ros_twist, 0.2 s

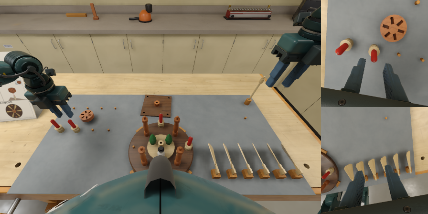R 420 -333 291, 0 0 -100, -1 -100 0, 36. L 445 367 122, 1 0 -100, 0 -100 0, 32. Base. Head 0 47. Camera 109 0 523, 68 0 -73, 0 -100 0

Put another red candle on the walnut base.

right_twist: {linear: {x: 0.000, y: 0.000, z: 0.000}, angular: {x: 0.00, y: 0.00, z: 0.00}}
right_gripper: {position: 0.036}
left_twist: {linear: {x: -0.002, y: 0.005, z: -0.021}, angular: {x: 0.00, y: 0.00, z: 0.00}}
left_gripper: {position: 0.032}
cmd_vel: {linear: {x: 0.000, y: 0.000}, angular: {z: 0.00}}
head: {pan: 0.00, tilt: 0.00}
